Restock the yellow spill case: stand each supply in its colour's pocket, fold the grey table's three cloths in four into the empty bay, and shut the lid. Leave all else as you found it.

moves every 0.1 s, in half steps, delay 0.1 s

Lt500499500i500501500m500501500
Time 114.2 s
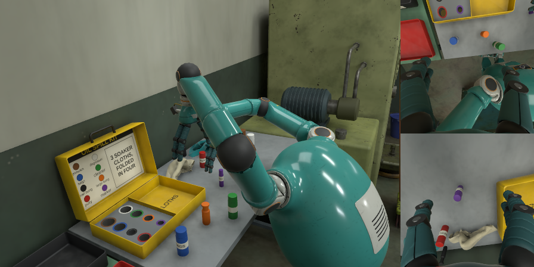C522 R510661573500600500433500426126t500425646i512574647m488574647e567612620 L487601483500600499567500575126t500575645i512426647m488426647e516580425

L499506498t500497501i500502501m500502501
L495514497500498500500t500493503i500505502m500505502e485512491
L491524495t500498501i500502501m500502501e479520486
L488534491500496500500t500488504i500510503m500510503
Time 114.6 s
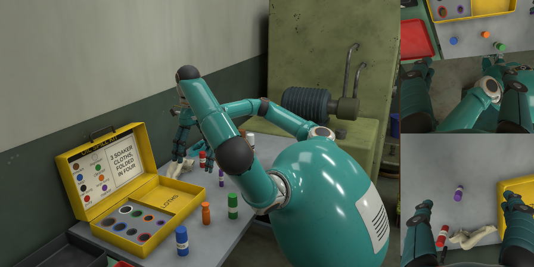C522 R510661573500600500433500425126t500425646i512574647m488574647e567612620 L486604483500600500566500575124t500570647i512429648m488429648e513582423

L486544488500494500500t500500498i500501499m500501499
L483550488500494500500t500500497i500501498m500501498
L482556486500494500500t500498498i500500499m500500499
L480556488500494500500t500491502i500507501m500507501
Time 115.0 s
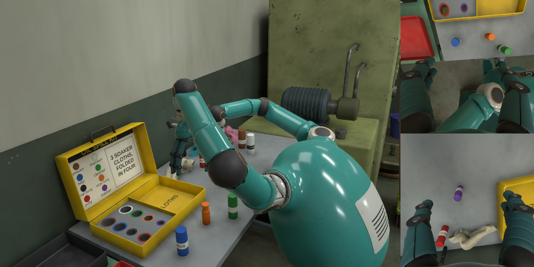C522 R510661573500600500433500425126t500425646i512574647m488574647e567612620 L483615480500600500563500578117t500567646i512433647m488433647e509589418

L482554486500494500500t500499499i500502499m500502499e497526480
L482554486500494500500t500498499i500508499m500508499e507520479
L482556486500494500500t500494498i500508498m500508498e511516481
L482556486t500492501i500505501m500505501
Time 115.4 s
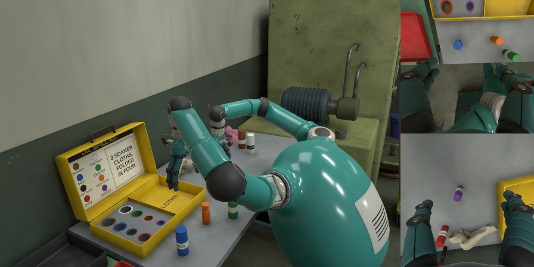C522 R510661573500600500433500425126t500425646i512574647m488574647e567613620 L478627477501600500559500581102t500561646i512442647m488442647e509594414

L482556486500494500500t500501500i500501500m500501500
L482554486501492502500t500495500i500505500m500505500
L483554488500492503500t500492499i500510499m500510499
L486556488498492501500t500490499i500510499m500510499e501514489
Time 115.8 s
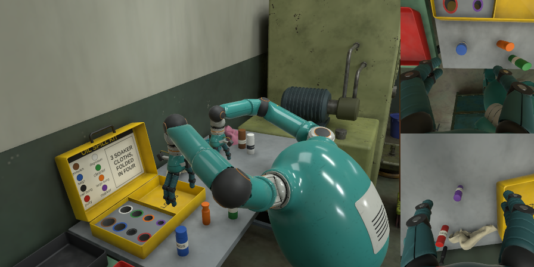C522 R510661573500600500433500425126t500425646i512574647m488574647e567613620 L474640474500600500555500584089t500554646i512448647m488448647e512596411

L487558490t500492500i500504500m500504500e494520487
L487558493t500501500i500503500m500503500e500514490
L491552495t500492500i500511500m500511500
L495544497t500501500i500503500m500503500
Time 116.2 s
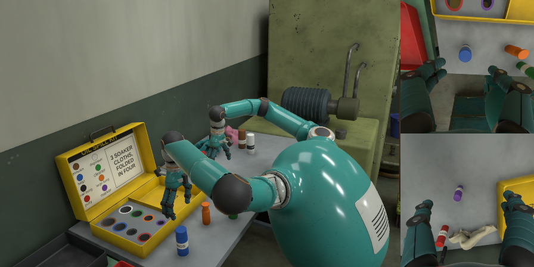C522 R509661573500600500433500425126t500425646i512574647m488574647e567613620 L472652472500600500553500585076t500548646i512456647m488456647e512599409

L498534497t500497500
L499524498t500498500i500501500m500501500
L500512500t500498500i500499500m500499500
Li500499500m500499500
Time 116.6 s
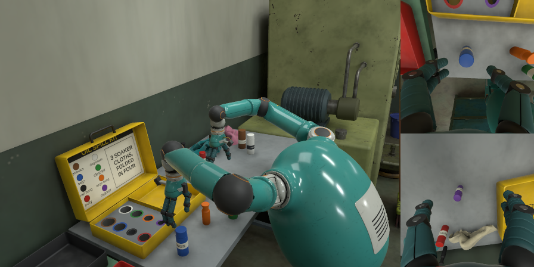C522 R509661573500600500433500425126t500425646i512574647m488574647e567613620 L471658472500600500553500585070t500545646i512458647m488458647e512599409

hold
L500500500
Li500501500m500501500
L500504500t500499500
L502510499t500500499
L502518499t500497500i500502500m500502500
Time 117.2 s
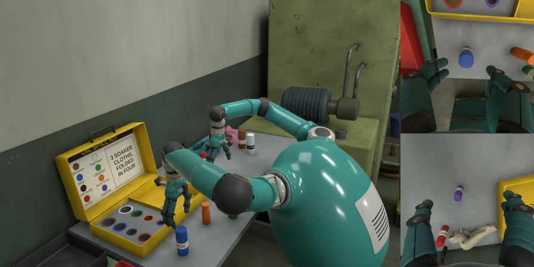C522 R510661573500600500433500425126t500425646i512574647m488574647e567613620 L472659472500600500553500585070t500544646i512457647m488457647e512599409

L503524498t500489499i500509500m500509500
L502532496t500497500i500502500m500502500
L500536497t500488498i500510499m500510499
L502540499t500501500i500499500m500499500
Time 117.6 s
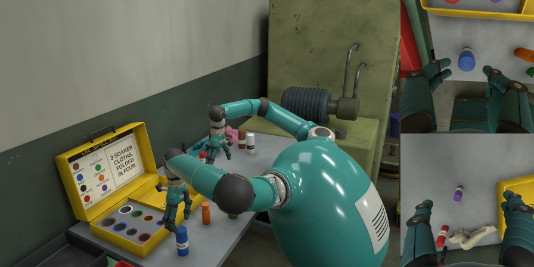C522 R510661573500600500433500425126t500425646i512574647m488574647e567613620 L472666471500600500553500585057t500537645i512463646m488463646e513598409

L500540500i500499500m500499500
L500536500t500504501i500498500m500498500
L500530500
L500524500
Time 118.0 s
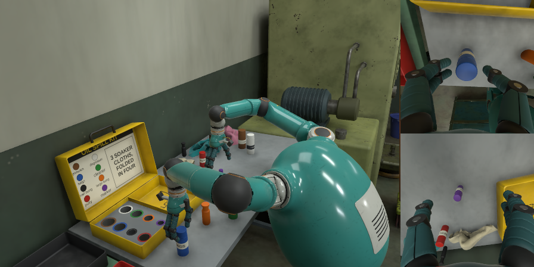C522 R510661573500600500433500425126t500425646i512574647m488574647e567613620 L472674471500600500553500585058t500538645i512463646m488463646e511598410

L500516500
L500508500
hold
hold
